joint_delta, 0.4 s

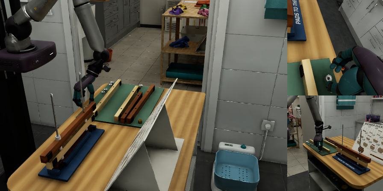R joints -9 52 -3 109 144 -50 -10, 407 -62 49, 9 -7 -99, -64 -77 0, 27, tips 15 26 125, 24 67 125, 7 68 126, -10 40 66, -21 39 60. Torso joints 753. Base. Camera 1011 -1160 689, -26 86 -44, 96 28 0

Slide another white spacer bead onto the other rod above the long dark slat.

R500522501489498504504501t500501499i500501500m500501500r500500499l500500500 B500500500
